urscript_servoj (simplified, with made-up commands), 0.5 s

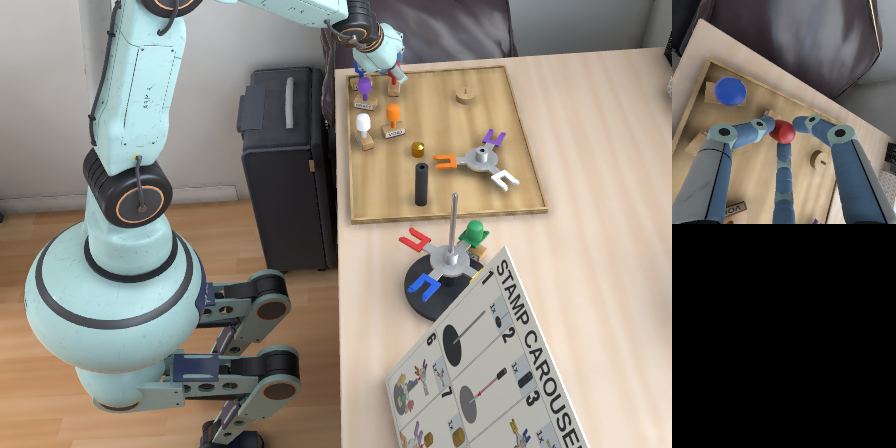R joints -22 4 112 35 22 3, 501 257 810, 39 45 -80, 91 -29 29, 24, tips 0 -20 147, 17 10 147, -18 10 146. Torso joints 10. Base. Camera 252 -887 1644, 6 67 -74, 98 -17 -7
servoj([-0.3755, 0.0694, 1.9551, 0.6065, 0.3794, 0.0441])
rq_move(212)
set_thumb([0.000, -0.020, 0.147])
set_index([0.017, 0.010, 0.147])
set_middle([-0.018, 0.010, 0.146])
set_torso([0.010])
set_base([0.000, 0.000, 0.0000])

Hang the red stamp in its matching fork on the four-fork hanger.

servoj([-0.3686, 0.0494, 1.9465, 0.5743, 0.4044, 0.0786])
rq_move(241)
set_thumb([0.000, -0.012, 0.143])
set_index([0.007, 0.003, 0.142])
set_middle([-0.009, 0.005, 0.142])
set_base([0.000, 0.000, -0.0001])
